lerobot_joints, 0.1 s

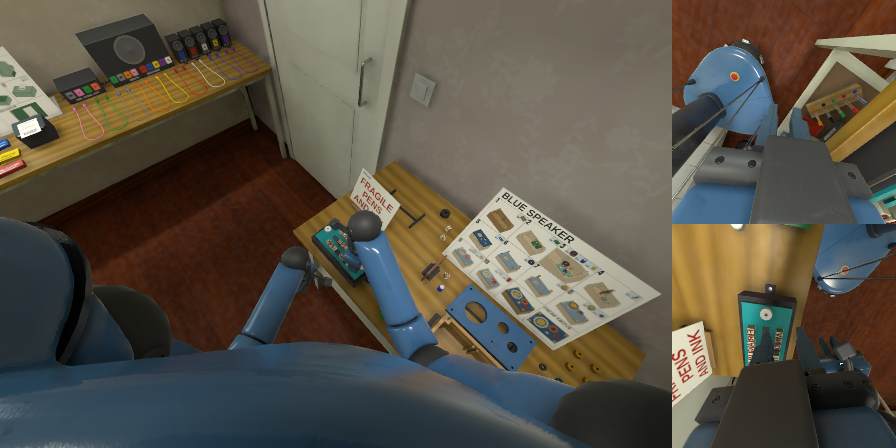R joints -34 7 106 0 -111 145, 405 4 904, 2 1 -100, -93 36 -2, 34. L joints -10 -11 98 0 -86 79, 355 167 753, 0 0 -100, 93 -36 0, 20. Torso joints 732. Base. Camera 97 12 1642, 50 9 -86, 17 -98 0
{"right_j1.pos": -34.1, "right_j2.pos": 6.7, "right_j3.pos": 105.7, "right_j4.pos": -0.2, "right_j5.pos": -111.1, "right_j6.pos": 145.3, "right_grip.pos": 37, "left_j1.pos": -10.2, "left_j2.pos": -11.4, "left_j3.pos": 97.7, "left_j4.pos": -0.2, "left_j5.pos": -86.1, "left_j6.pos": 79.4, "left_grip.pos": 21, "t1.pos": 732.4, "forward.pos": 0.0, "left.pos": 0.0, "turn_left.pos": 0.0}

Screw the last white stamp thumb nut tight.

{"right_j1.pos": -35.7, "right_j2.pos": 6.8, "right_j3.pos": 107.9, "right_j4.pos": -0.1, "right_j5.pos": -113.3, "right_j6.pos": 142.5, "right_grip.pos": 37, "left_j1.pos": -10.2, "left_j2.pos": -11.4, "left_j3.pos": 97.7, "left_j4.pos": -0.2, "left_j5.pos": -86.1, "left_j6.pos": 79.4, "left_grip.pos": 21, "t1.pos": 732.4, "forward.pos": 0.1, "left.pos": 0.1, "turn_left.pos": 0.0}
